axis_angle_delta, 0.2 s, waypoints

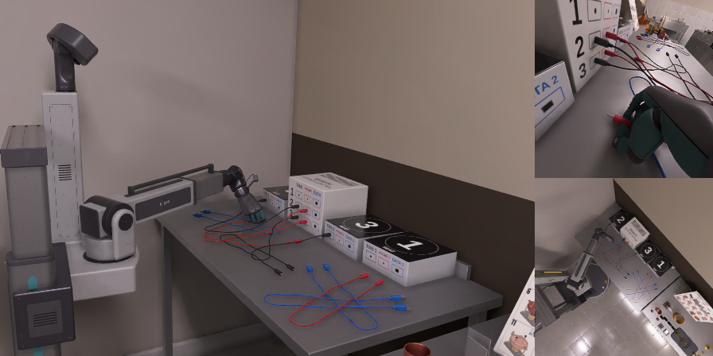R 680 208 -5, 40 5 -92, 0 -100 -5, 0, tips 18 35 103, 20 58 103, 7 36 85, -8 31 77, -18 32 69. Base. Camera -127 -1646 683, 40 89 -24, 92 -40 3

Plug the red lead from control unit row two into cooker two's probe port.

position: 0.0 0.0 0.1; rotation: 0.92 -0.37 0.14 0.1; gripper: 0.0; thumb: 0.1 1.4 -0.7; index: 0.2 -1.3 -0.8; middle: 0.0 -0.2 -0.4; ring: 0.0 -0.1 -0.4; little: 0.2 -0.1 -0.4
